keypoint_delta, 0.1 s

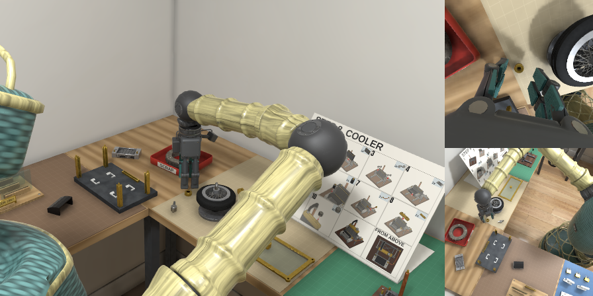R -56 761 1236, 0 100 0, 17 0 -99, 52. Camera 820, 3 47 88, 100 -6 0

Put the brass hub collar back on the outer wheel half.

R500500499502500493499501511
